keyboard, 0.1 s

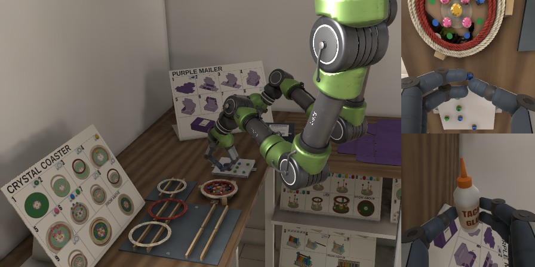R 75 613 1726, -98 21 1, -21 -98 -4, 26, tips 0 -22 145, 12 21 146, -12 22 146. L 37 716 1437, 3 100 -1, -90 3 44, 0, tips 0 9 129, 12 -11 131, -12 -6 130. Base. Camera 1546, -2 38 93, 100 5 0

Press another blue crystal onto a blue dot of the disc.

R> x15 L> a2 s9 x1
